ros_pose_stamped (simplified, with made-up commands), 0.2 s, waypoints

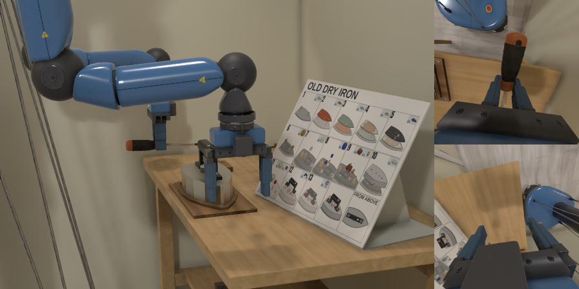R 423 -299 911, 0 0 -100, -100 0 0, 94. L 383 341 871, -1 0 -100, 2 100 0, 26. Base. Camera 72 -1555 1296, 23 95 -22, 97 -25 -3
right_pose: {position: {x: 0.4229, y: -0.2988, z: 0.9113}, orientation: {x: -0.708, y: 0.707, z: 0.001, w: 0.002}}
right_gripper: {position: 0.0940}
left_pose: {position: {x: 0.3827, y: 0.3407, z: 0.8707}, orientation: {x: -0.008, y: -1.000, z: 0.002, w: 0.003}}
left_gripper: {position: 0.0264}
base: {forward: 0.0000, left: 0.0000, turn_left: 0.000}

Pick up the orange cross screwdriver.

right_pose: {position: {x: 0.4208, y: -0.2970, z: 0.9132}, orientation: {x: -0.708, y: 0.707, z: 0.000, w: 0.003}}
left_pose: {position: {x: 0.3823, y: 0.3372, z: 0.8737}, orientation: {x: -0.006, y: -1.000, z: 0.003, w: 0.004}}
left_gripper: {position: 0.0004}
base: {forward: -0.0004, left: -0.0002, turn_left: 0.000}
